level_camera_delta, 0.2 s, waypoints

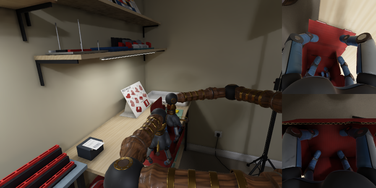R 188 618 981, 0 100 0, -95 -1 -32, 97, tips 0 -58 179, 58 0 179, 0 58 179, -57 0 179. L 79 600 763, 1 97 23, -80 15 -58, 95, tips 0 58 179, 58 0 179, 0 -57 179, -59 1 179. Base. Camera 1439, -1 29 96, 100 4 0

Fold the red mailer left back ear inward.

R500512500500500499502t500500500i500501502m499503500r497503502 L513499504495510504501t500500500i500500500m500500500r501499500 B500500500
